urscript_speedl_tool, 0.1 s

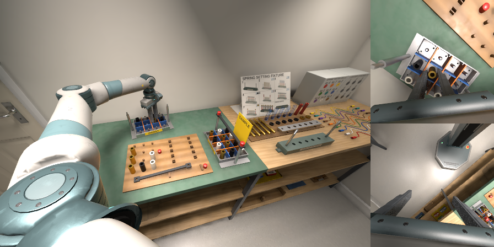R 454 274 60, 0 100 0, -80 0 60, 128. L -208 545 718, 0 100 0, -46 0 -89, 32. Base. Head 37 39. Camera 604, 0 63 78, 100 0 0

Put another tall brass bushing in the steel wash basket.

speedl(in_tool([0.000, 0.000, 0.000, 0.00, 0.00, 0.00]), a=5) # right
rq_move(0) # right
speedl(in_tool([0.002, 0.012, -0.078, 0.00, 0.00, 0.00]), a=5) # left
rq_move(191) # left
set_base([0.000, 0.000, 0.00])
set_head([0.00, 0.00])
